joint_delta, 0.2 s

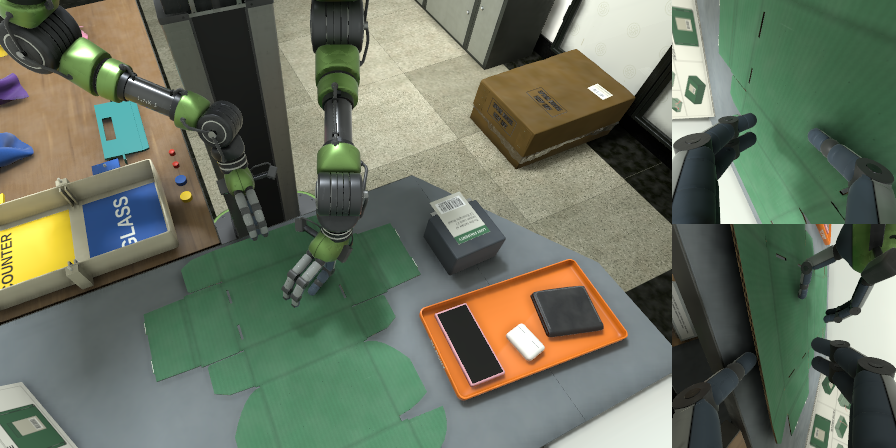R joints -56 -25 97 -19 -60 61, 346 -54 47, 87 5 -48, 48 3 87, 60, tips 0 -39 146, 12 38 146, -12 38 146. L joints -19 4 76 3 -76 -43, 508 -3 41, 35 -61 -71, -33 63 -71, 56, tips 0 35 145, 12 -38 147, -12 -38 147. Torso joints 823. Base. Camera 861 -61 821, -52 18 -84, 34 94 0

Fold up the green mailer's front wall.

R593499525547513336501t500500500i500500500m500500500 L500499478506514498537t500537497i500500500m500500500 T499 B500500500
